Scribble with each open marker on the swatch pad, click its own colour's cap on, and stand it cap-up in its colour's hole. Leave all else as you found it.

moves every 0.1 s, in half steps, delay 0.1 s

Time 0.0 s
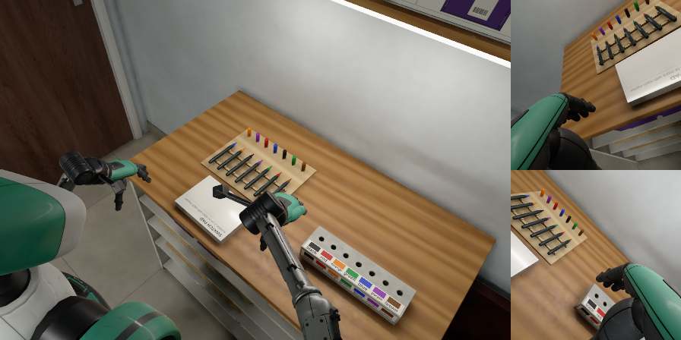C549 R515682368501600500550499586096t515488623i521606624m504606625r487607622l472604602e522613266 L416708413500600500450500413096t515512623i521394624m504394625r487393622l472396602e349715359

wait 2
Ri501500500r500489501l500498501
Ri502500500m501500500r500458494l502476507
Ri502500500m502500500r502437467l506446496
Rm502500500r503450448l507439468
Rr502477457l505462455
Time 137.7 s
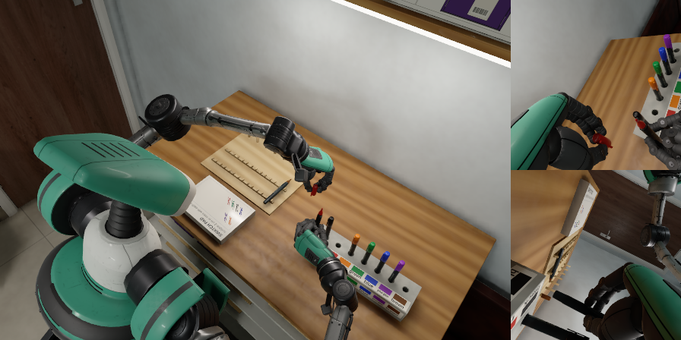C549 R544707383534520592406497535008t515534624i524557626m507557626r490543556l478542551e512699259 L541684398500600501403500476007t515465624i523441625m507445625r490458557l478458551e446660436

R509508487503496492500 L511472439500508500500t501493498i499506498r500499499e508458446
L507482464e502474466
hold
hold
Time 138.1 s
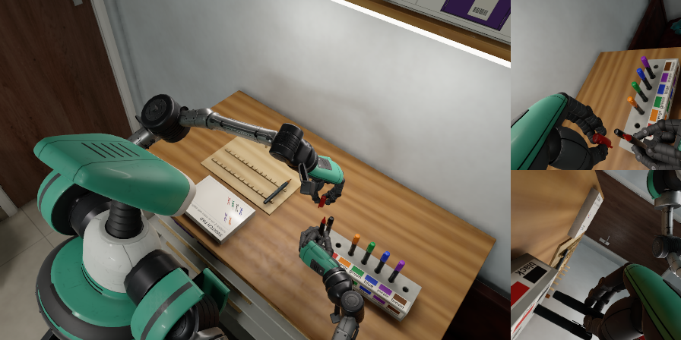C549 R545709380532515594405501532008t515534624i524557626m507557626r490543556l478542551e510701258 L543679386500600501402500481007t515465624i524441625m507445625r490457556l478458551e448650425

hold
L499500498499502498500
R499506503498500501500 L503504488496502497500
R499512503495500504500 L509512481495502494500
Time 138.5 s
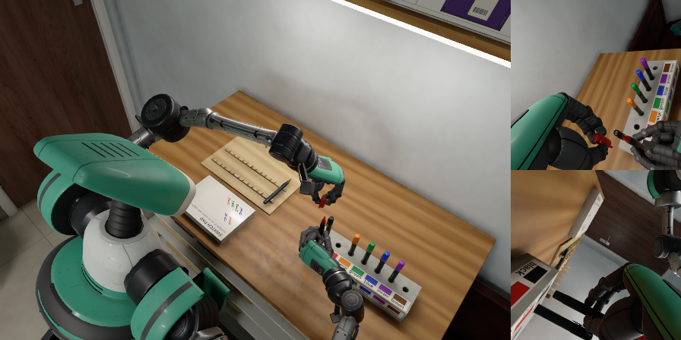C549 R545709380532516593405501532008t515534624i524557626m507557626r490543556l478542551e510701258 L543679386500600500402500482007t515465624i524441625m507445625r490457556l478458551e448650425

L509518481495502494500
L506522484496502495500
L502524490
L500528496
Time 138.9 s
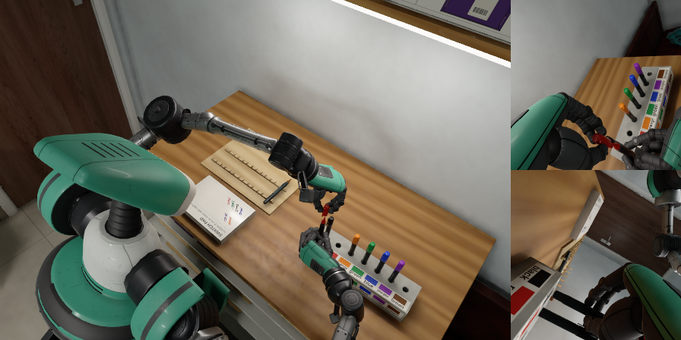C549 R545711380532518593405500532008t515534624i524557626m507557626r490543556l478542551e510700258 L545683382504600497402503483007t515465624i524441625m507445625r490457556l478458551e449652425

L500528500
L500526500
L498518501
hold
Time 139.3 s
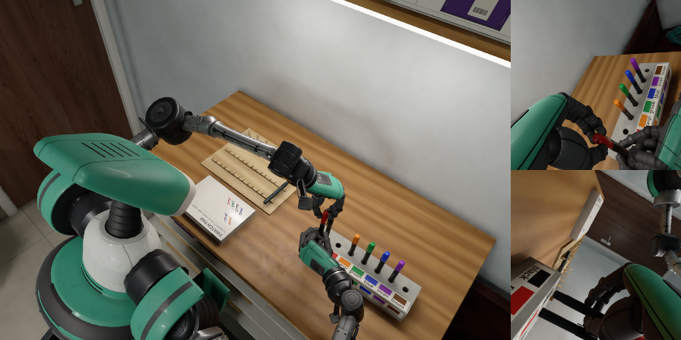C549 R545711380532518593405500532008t515534624i524557626m507557626r490543556l478542551e510700258 L545689382504600496402503483007t515465624i524441625m507445625r490457556l478458551e449654427

hold
L499498498
Rt502515494 Lt501495499i499504499
Lt500498500i500501500m500501500
L500500500t500501500i500499500m500499500
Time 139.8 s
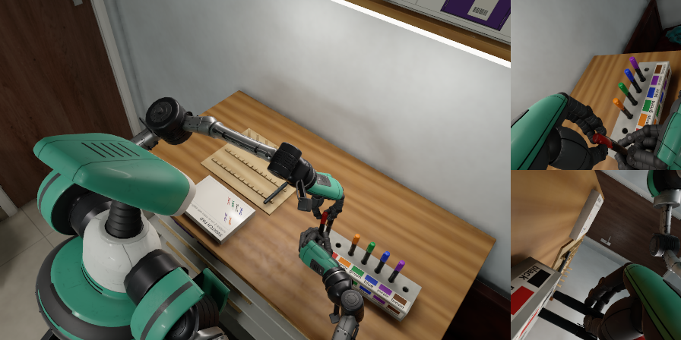C549 R545711380532518593405500532008t515534624i524557626m507557626r490543556l478542551e510700258 L545689382504600496402503483007t515465624i524441625m507445625r490457556l478458551e449655427

L500504500t500501500i500499500m500498500
L500502500t500502500i500498500m500498500
L500482500t500502500i500498500m500497500e498488492
L500460500t500505500i500495500m500493500r500501501l500501501e496480486
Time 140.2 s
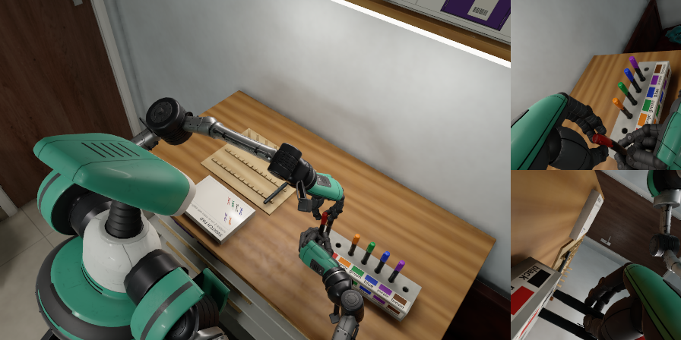C549 R545711380532518593405500532008t516534623i524557626m507557626r490543556l478542551e510700258 L545690382504600496402503483011t515467624i524440626m507443625r490457556l478458551e449655427

L500452500t500511500i500490500m500487500r500502504l500501504
L497456499i500490500m500487500l500501503
L498472501r500501507l501501505
Ll501501504
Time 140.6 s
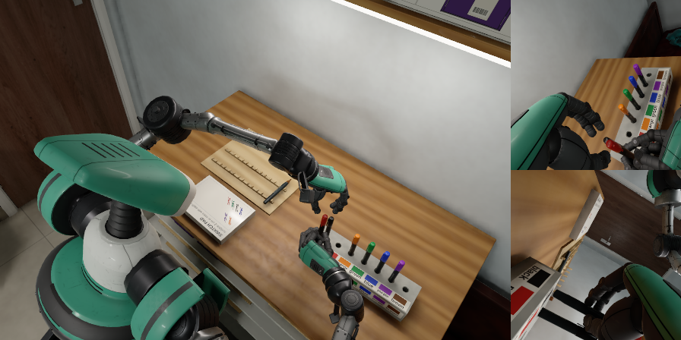C549 R545711380532518593405500532008t516534623i524557626m507557626r490543556l478542551e510700258 L545682382504600496402503483030t515476625i524430626m507431625r490459559l478460554e449652425

Rt500514496 Lr500500504l501501504
Lt500501500r500500502l500500502
Ll500500501
Lt515494500i501490500m500495502r500500502
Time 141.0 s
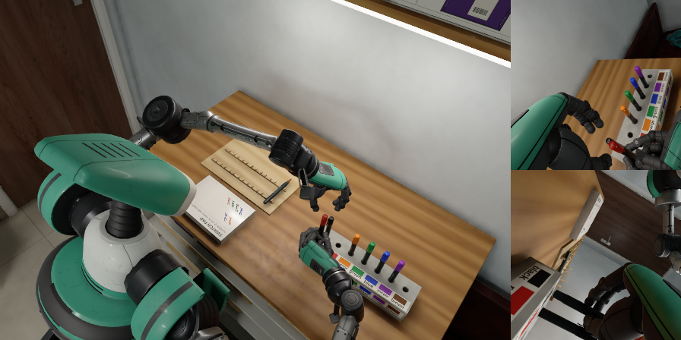C549 R545711380532518593405500532008t515534624i524557626m507557626r490543556l478542551e510700258 L545680382504600496402503483036t515478624i524428626m507427625r490459565l479461559e448651424

Lt540475493i502465496m500479504r499500519l501502505
Lt551455478i503442482m499445495r496478547l497494528
Lt536440462i502446475m498431479r492427548l488459544
Lt502439455i501466477m498446474r493400513l476426525
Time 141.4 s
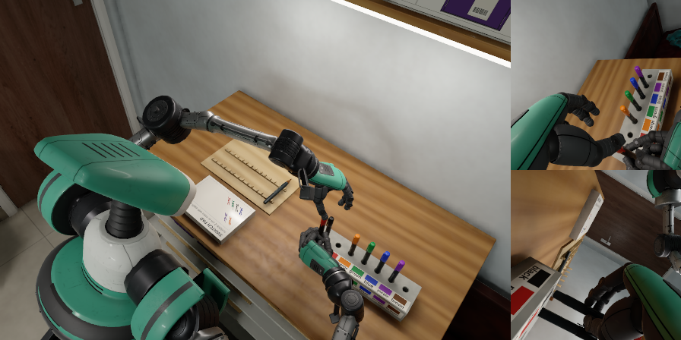C549 R545711380532518593405500532008t515534624i524557626m507557626r490543556l478542551e510700258 L545680382504600496402503483045t554457619i526393622m507402629r489459588l482461569e448651424

Li500485487r496421485l482428499
Lt488483487i500494493m499491491l496458485
Lt493495498r500489490l501486490
L502502499501500497500l502494495
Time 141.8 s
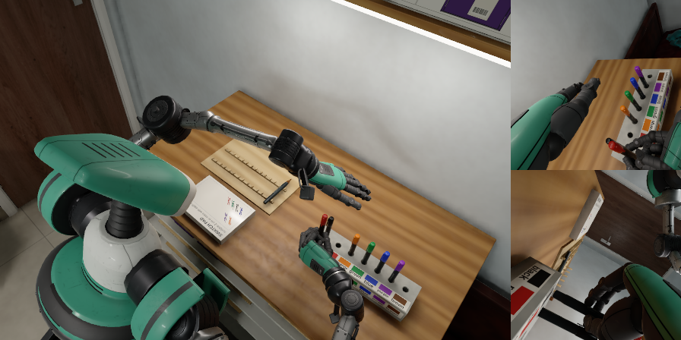C549 R545711380532518593405500532008t515534624i524557626m507557626r490543556l478542551e510700258 L545680382504600496402503483031t559398575i527357598m505348603r482359602l458385592e448651424

L507518501502500490500t497499500i500501500l501495495
L517538503504502480500t499499499i500501500
L532564503508506465500i500497496
L543586498511508453500
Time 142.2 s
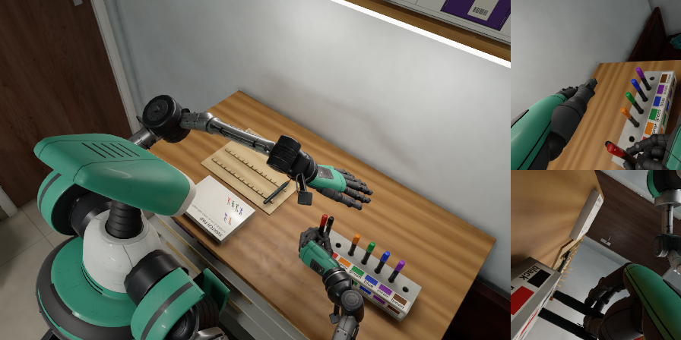C549 R545711380532518593405500532008t515534624i524557626m507557626r490543556l478542551e510700258 L547684382511599498402511483028t555396575i526361603m504347602r482355598l460378586e448652427

Re500500500 L544590486511504453500e516556521
R500500500 L539578475510498460500e531578505
R500506500 L527560478507496472500e529574500
R500508500500502500500 L512544488504496485500e518558500
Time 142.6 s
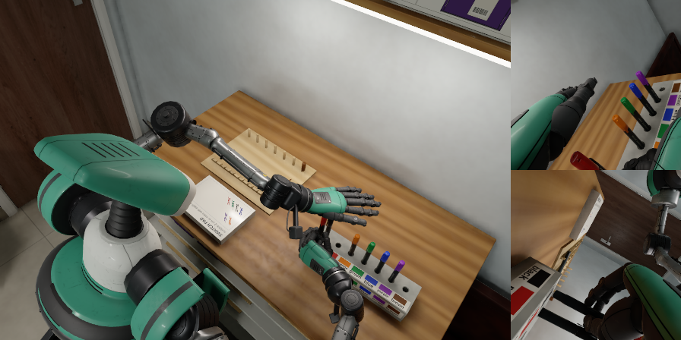C549 R545711380532518593405500532008t515534624i524557626m507557626r490543556l478542551e510700258 L557701381541591505410541487028t556396574i526360601m504347602r482355598l460377585e451663431

R498506501 L503532496e509544505
L499526498e506536504
L500528500e506540504
L500530500e504544505
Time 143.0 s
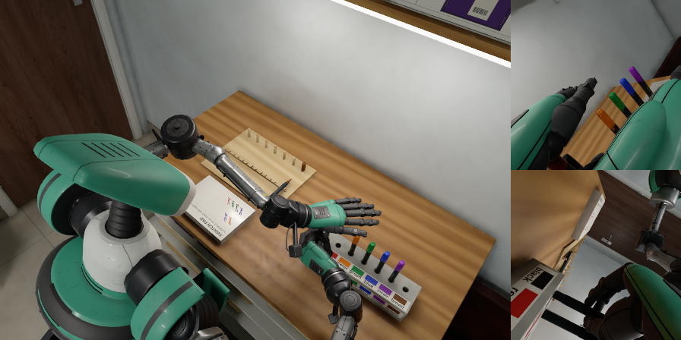C549 R545712380533518593406500533008t515534624i524557626m507557626r490543556l478542551e510700258 L559709379546588508413547486028t556396574i526360601m504347602r482355598l460377585e453673432

L500532500e503542505
L500538500499500498500e502540504
L502538499
L504538500
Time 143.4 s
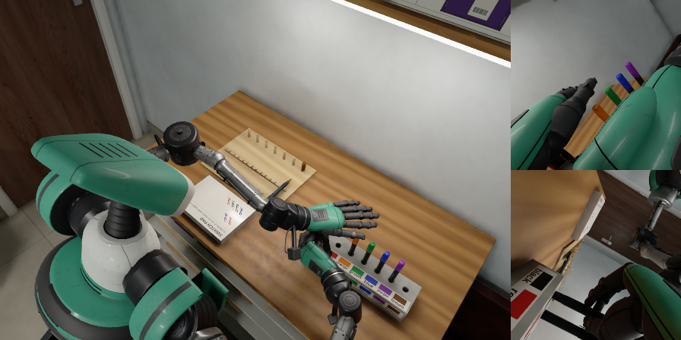C549 R545712380533518593406500533008t515533624i524556626m507556626r490543556l478542551e510700258 L559711379546588508413547487028t556396574i526360601m504347602r482355598l460377585e454680432

hold
hold
L507516501
L507494501
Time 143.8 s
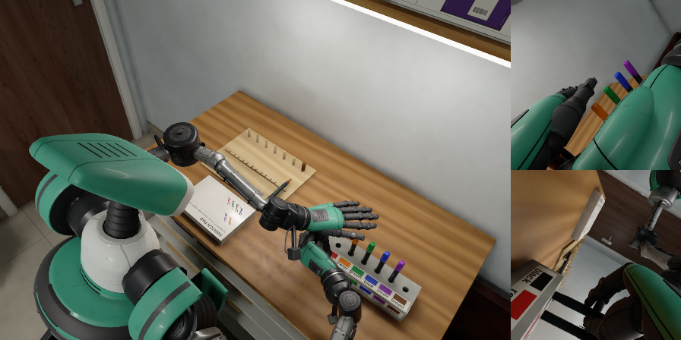C549 R545712380533518593406500533008t515533624i524556626m507556626r490543556l478542551e510700258 L558711379544589508412545487028t556396574i526360601m504347602r482355598l460377585e454680432

R503496501t502515495 L500468500498500492500
R504490500 L480444496498504492500
R514484493500506500500 L440442486497510495500e474468534
R531482490500514500500 L404454479499514498500e458458551
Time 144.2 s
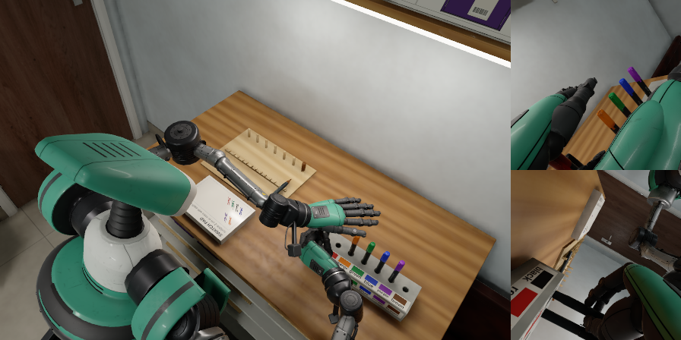C549 R546711380532518593406500533008t515533624i524556626m507557626r490543556l478542551e510700258 L558705379546589507412546488028t556396574i526360601m504347602r482355598l460377585e453678433

R549488492500524500500 L388464477500514500500e449450552
R559492499500530500500 L393468479500514500500e453456542
R550500508500530500500 L417476484501512502500e465474530
R532508516500524500500 L442484490501508502500e477484517
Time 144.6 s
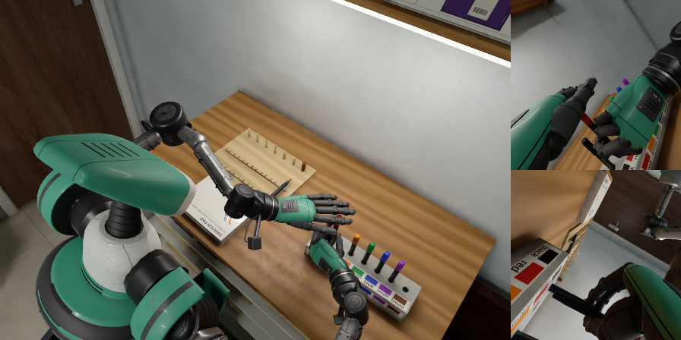C549 R555709379546518587412500547008t515533624i524556626m507557626r490543556l478542551e509700258 L537697374548588502413548496028t556396574i526360601m504347602r482355598l460377585e444669443

R515508513500514500500 L471492496
L490498498
hold
hold
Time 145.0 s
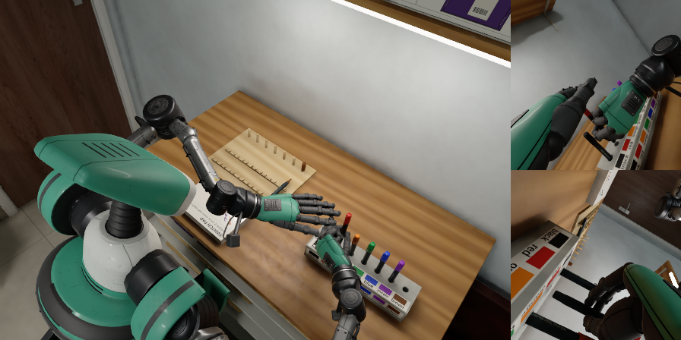C549 R560710381555518581417500556008t515533624i524556626m507557626r490543556l478542551e511699258 L529694373548588501412548499028t556396574i526360601m504347602r482355598l460377585e441667446

R498504501 L501496526498494505500
R499512503498500501500 L501490555494488511500
R499516503 L501484583492480517500
R500520500 L501482601492476521500
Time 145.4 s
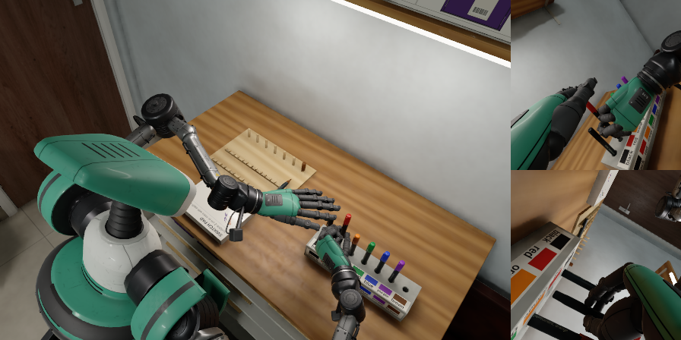C549 R560711381555519581417500556008t515533624i524556626m507557626r490543556l478542551e511699258 L529694378544590501411544495028t556396574i526360601m504347602r482355598l460377585e439667448

R499524498 L501482610492474521500e462490527
R500528500 L500480613492474521500e465490523
R500532500 L498480614494476520500e469492519
R500534500t501511497i499495498m499494497 L496484614494476520500e471496518
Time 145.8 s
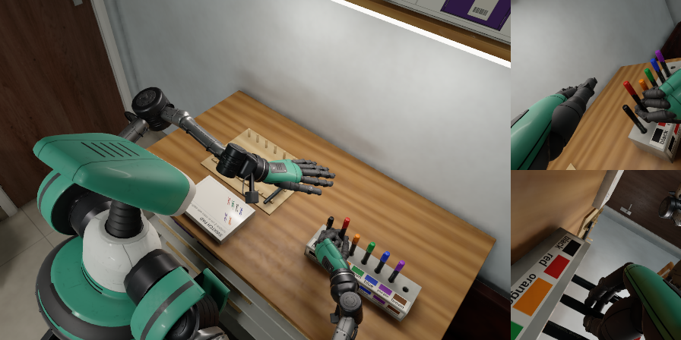C549 R560715381555519581417500556008t515533624i524556626m507557626r490543556l478542551e511700258 L529690400530595502408530476028t556396574i526360601m504347602r482355598l460377585e432666453

R500520500t500504499i500498499m500498499 L495482613495478518500e474494515
Rt500499500i500501500m500501500 L493484612497480517500e475492512
Rt500499500i500501500m500501500 L491484612498482519500
R497498499t500498500i500502500m500502500 L489482613498482519500
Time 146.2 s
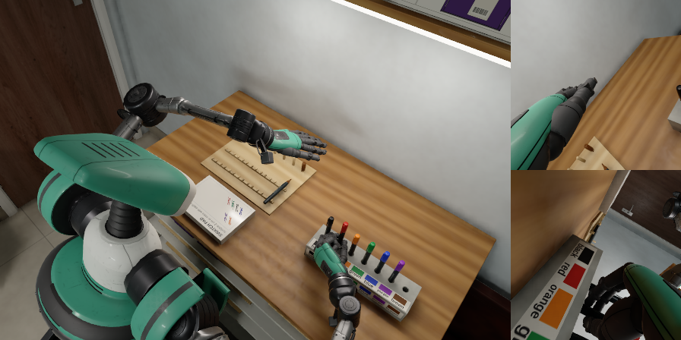C549 R560720381555519581417500556010t515532624i524557626m507557626r490543556l478542551e511700258 L527687423516599502409516461028t556396574i526360601m504347602r482355598l460377585e426665456

R489500485t500498500i500502500m500502500e481520491 L488486612497482517500
R477494473496500502500i500502500e463526482 L490486606498484514500
R465484468490504507500t500494500i500509500m500508500r500499502l500499501 L489488585499486512500
R459478473480508514500t500496500i499508500r500498506l501498505 L490488560500490509500
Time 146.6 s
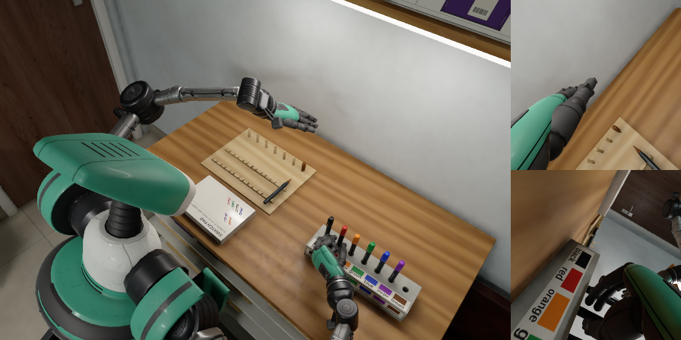C549 R558720378555520581417500556015t515530624i524560626m507560626r490543556l478542551e507703257 L524684447504600500414503450028t556396574i526360601m504347602r482355598l460377585e424664457

R456480492467514524500t500498500r500499504l500499504 L495494531
R460484514457518531500i500501499r500497504l501498504
R463488535453520535500r500498504l501498503e558420530
R465490547453520537500l501499503e577440552
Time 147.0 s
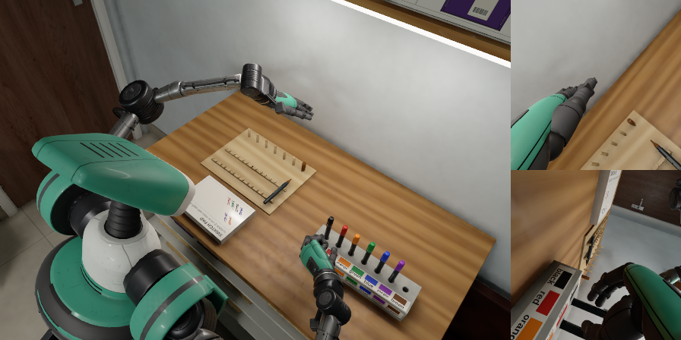C549 R549717376557545569423501563026t515526624i523567626m507567626r490541561l478540555e506693254 L523683455500600500416499446028t556396574i526360601m504347602r482355598l460377585e424663457

R465494558454520539500
R468496568454520539500r500500502l500500501
R468496579452518540500l500500501
R465500589452514540500l500500501e596494658
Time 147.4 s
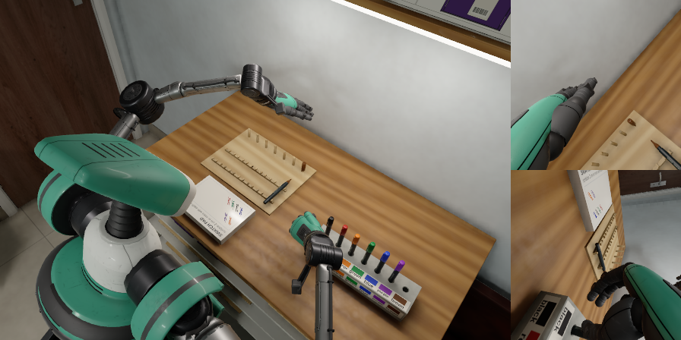C549 R542717386548578541431505572025t515527624i524567625m507567626r490539564l479539558e525685269 L523683455500600500416500446028t556396574i526360601m504347602r482355598l460377585e424664457

R460504603453510542500r500501501e577488669
R458506613456506543500e554486680
R456512618462500542500e528494679
R457514620470496540500e506502669
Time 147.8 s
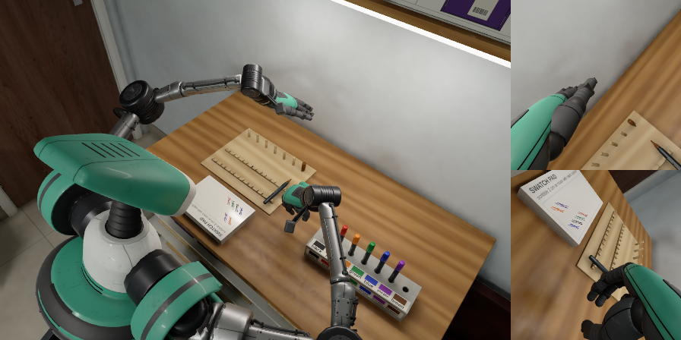C549 R534719406523597507435509575025t515527624i524567625m507567626r490540566l479539559e541684304 L523683455500600500416500446028t556396574i526360601m504347602r482355598l460377585e424664457

R459518614478492537500e489510655
R463522606483490534500e474518642
R472524582489492527500
R483524552492494521500
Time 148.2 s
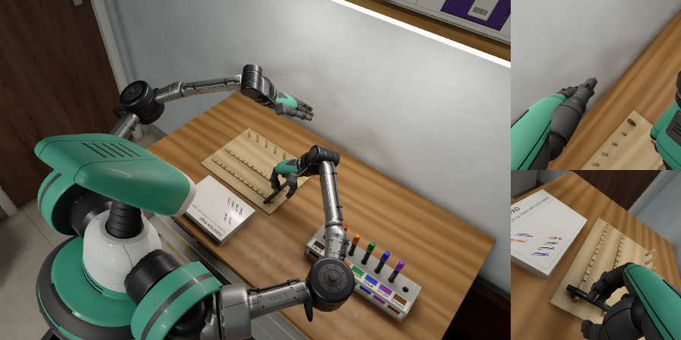C549 R524723429495599489429505570025t515527624i524567625m507567626r490540566l479539559e539685337 L523683455500600500416500446028t556396574i526360601m504347602r482355598l460377585e424664457

R492518526495498513500
R498508510
R500502500502500499500
hold
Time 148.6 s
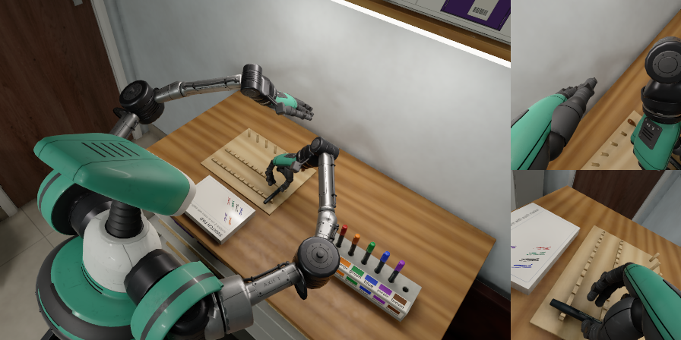C549 R521726436485597484427500568025t515527624i524567625m507567626r490540566l479539559e535688348 L523683455500600500416500446028t556396574i526360601m504347602r482355598l460377585e424664457

hold
R500498500
Lt507505503i501500500m500501501
Lt521527517i499510510m501510510r501517514l500504505
Lt517557535i498520516m501524517r503566521l504532519
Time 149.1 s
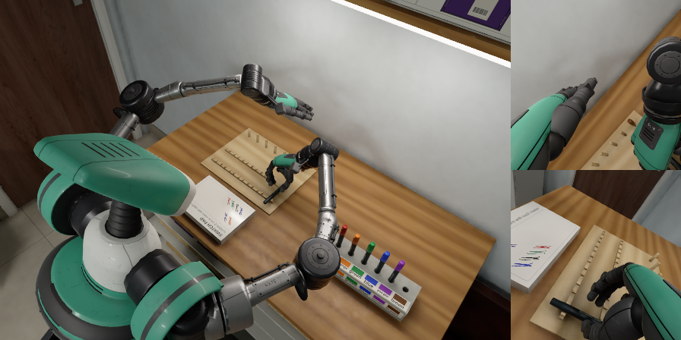C549 R521726436485598484427500568025t515527624i524567625m507567626r490540566l479539559e536688348 L523683455500600500416500446029t557397575i527360601m504347602r482355598l460377585e424664457

Lt488582545i497529519m502539520r507597491l514571508
Lt443590533i498523513m501536513r507581455l517576475
Lt448562516r506538450l511548456
Lt463534500l507514469
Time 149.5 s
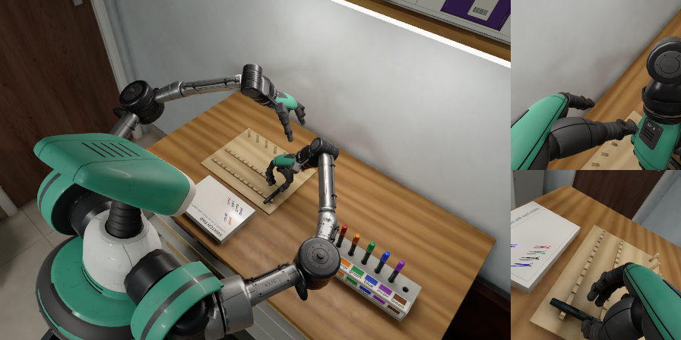C549 R521726436486598484427500568025t515527624i524567625m507567626r490540566l479539559e536688348 L523683455500600500416500446076t555478623i524390623m506385624r489453595l472448594e424664457

Lt485512497r500500492l504500490
R500500500 Lt492499500i500502501m500502500r500499497l501499496
R500512500 Lt496491501i500507501m500508500
R499526498498500501500 Lt499489501i500511501m500512500r500500499
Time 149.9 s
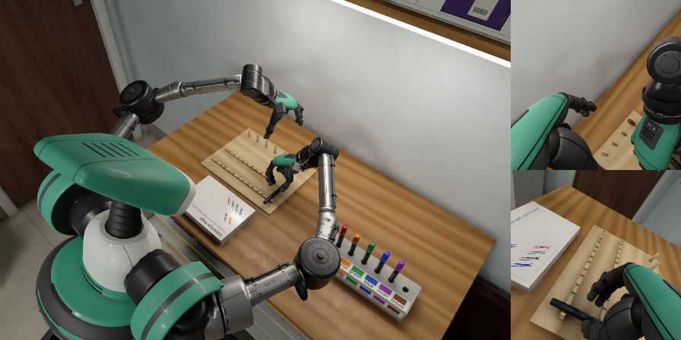C549 R521726436486598484427500568025t515527624i524567625m507567626r490540566l479539559e536688348 L523683455500600500416500446096t516511624i523394624m506394625r490460567l479461562e424664457

R499534498 Lt500489500i500511500m500512500
R499532498t500501500m499497499 Lt500491500m500512500
R499522498t500505500i500497500m499494499 Lt500490500i500508499m500512500
R499510498 Lt500489500i500511500m500512500
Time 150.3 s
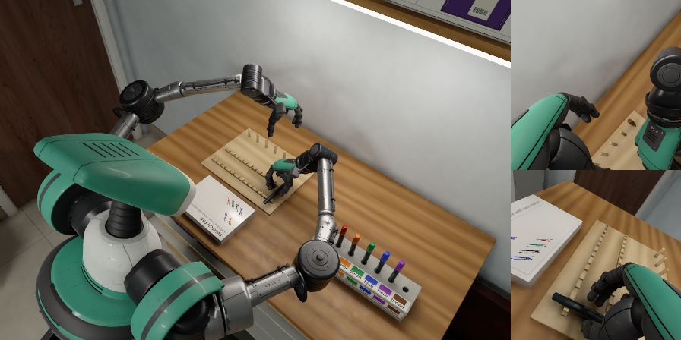C549 R521733436485598484427500568025t515527624i524567625m507567626r490540566l479539559e535691348 L523683455500600500416500446074t515497625i523408626m506408625r490460566l479461560e424664457

Rt500504500i500497500m500495500 Lt500489500i500512500m500512500
Rt500504500i500497500m500496500 Lt500491500i500512500m500512500
Rt500504500i500497500m500496500 Lt500491500i500512500m500512500
Rt500504500i500497500m500495500 Lt500491500i500512500m500505500
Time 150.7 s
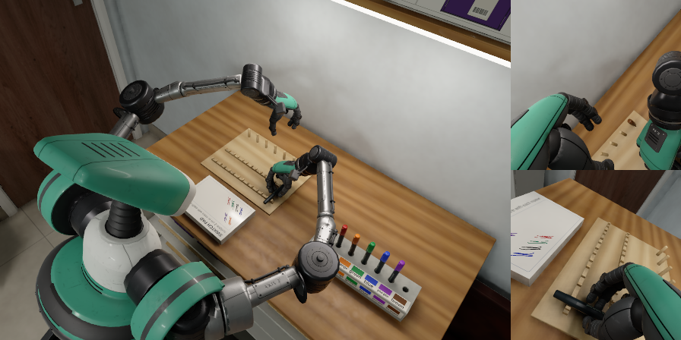C549 R521734435485598484427500568014t515532624i524563625m506560625r490540566l479539559e535692347 L523683455500600500416500446046t515484625i523422625m506424625r490460566l479461560e424664457

Rt500499500i500496501m501500500 Lt500492500i500505500m500505500
Lt500496500i500504500
Ri500495500m500501499 Lt500498499
Ri500493500 Lt501493498i500505499m500504499r500500498l500500498
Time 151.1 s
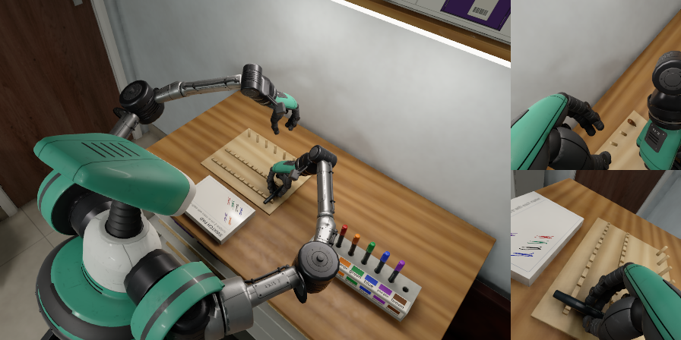C549 R521734435485598484427500568012t515532625i524559626m507559626r490540566l479539559e535692347 L523683455500600500416500446028t515475625i523432626m506432625r490460566l479461560e424664457

Rt500504499i499497499m499498499 Lt500499500i500501500m501501500r499500500l501500500
Rt500510497i498495497m500495498r500500498l500501499
Rt501516495i498493496m500493497r500500497l501500497 Lr500500501l500500501
Rt502516495i498492497m500493498r500500497l501501497 Lm500499500
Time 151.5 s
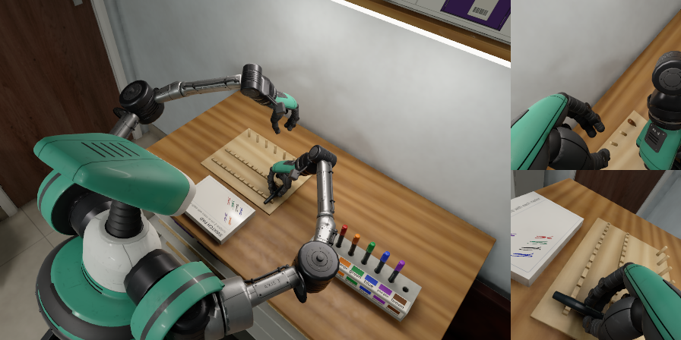C549 R521734436485598484427500568010t515533624i524557626m506558625r490540566l479539559e535692347 L523683455500600500416500446024t515472624i523434625m507434625r490460566l479461559e424664457

Rr500500497
Rm499493497r500500497l501500498
Rr500500497l500500498
Rr500500497l500500498
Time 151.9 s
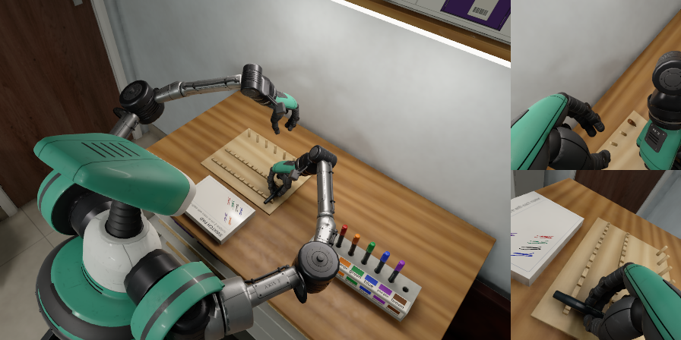C549 R521734435485598484427500568008t515534624i523557626m506557625r490540562l479540556e535692347 L523683455500600500416500446025t515473625i523434625m507433625r490460566l479461560e424664457

hold
Rt501515495r500501497l500501498
R499484498
R496466497498502501500 L500500500
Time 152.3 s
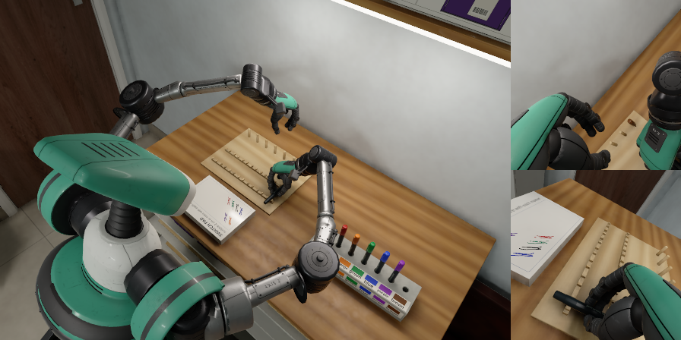C549 R521734435485598484427500568008t515534624i523557626m506557625r490541558l479540553e535692347 L523683455500600500416500446025t515473625i523434625m507433625r490460566l479461560e424664457

R474458488494514505500i499492497r499501499l500501499e510478480 L508516503
R443462473488528512500e518482458 L520538506
R414470458482538517500e521490441 L534566511
R398476453479542521500r500501499l500500499e519492438 L544582513
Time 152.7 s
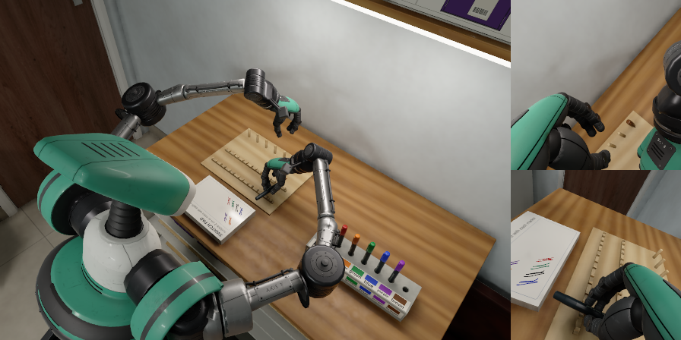C549 R513726432477595480437501577008t515534624i524557625m506557625r490542557l478542552e537689343 L526688456500600500416500446025t515473625i523434625m507433625r490460566l479461560e425665457

R392480449477542522500e517492441 L549596515
R390482450478540524500e513492448 L551596516
R389478452480538527500e509492454 L550596516
R389478452479538530500e506492460 L547592516
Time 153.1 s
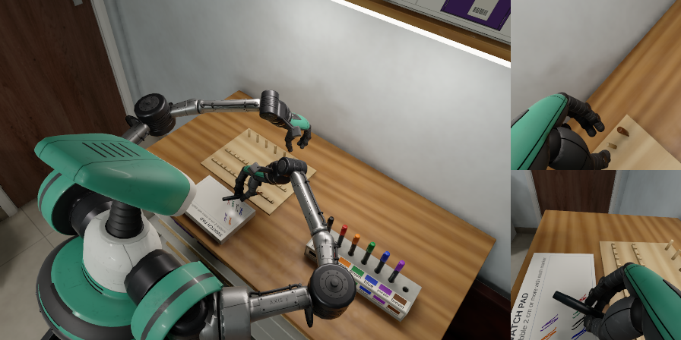C549 R490722421457587476461506592008t515534624i524557625m506557625r490542556l478541551e541687331 L536708459499600500416499446025t515473625i523434626m507433625r490460566l479461560e431673455

R395480454477536531500e504492465 L539576513
R404482459479534530500e503492472 L528554509
R426492469481528526500 L516530506
R449502480486522522500
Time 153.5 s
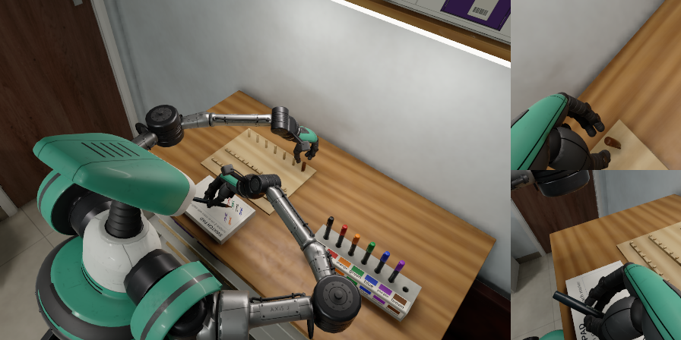C549 R468718412434572478483514598008t515534624i524557625m506557625r490542556l478541551e542685324 L544723461499600500416499446025t515473625i523434626m507433625r490460566l479461560e438680452

R475506490493514512500 L503498501
R491504495
R498500501498500501500
Rt502515495i499494497m500493496r500501500
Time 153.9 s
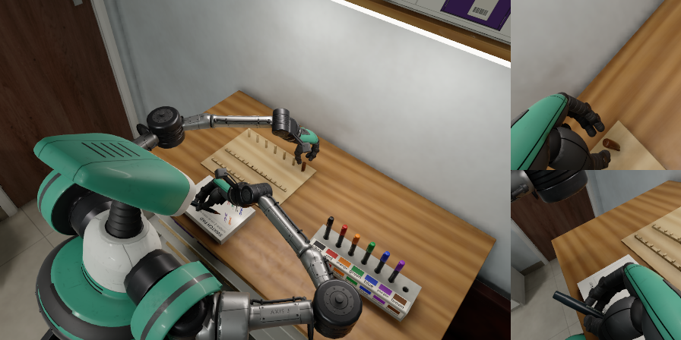C549 R463718410427566481490518598008t515534624i524557625m506557625r490542556l478541551e542685321 L544723462500600500416500446025t515473625i523434626m507433625r490460566l479461560e439681451

R500498500
hold
R499508498502500499500 L499510498
R499520498 L499524498
